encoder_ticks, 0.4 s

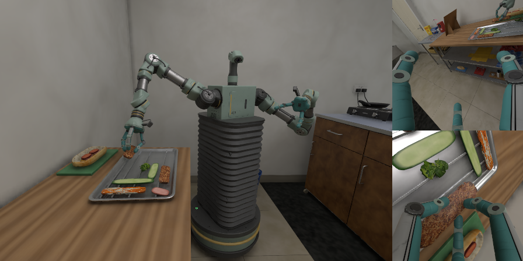R joints 35 136 -89 119 -120 7 -75, 162 -686 94, 46 -35 -82, 0 -92 39, 32, tips 0 -26 147, 18 10 145, -21 14 146. L joints 43 38 -14 131 -109 82 -114, 420 70 256, 24 -93 -27, -95 -28 12, 142, tips 0 82 147, 71 -41 147, -71 -41 147. Torso joints 273. Base. Camera 1025 -805 389, -85 46 -24, 47 88 1
2441,3597,1035,3400,677,2132,1190,32,0,-26,147,18,10,145,-21,14,146,2534,2476,1888,3537,805,2978,752,142,0,82,147,71,-41,147,-71,-41,147,273,0,0,2048

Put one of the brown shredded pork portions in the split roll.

2244,3596,890,3207,699,1663,1465,17,0,-22,146,17,10,145,-19,11,145,2533,2476,1888,3539,805,2978,753,142,0,82,147,71,-41,147,-71,-41,147,273,0,0,2048
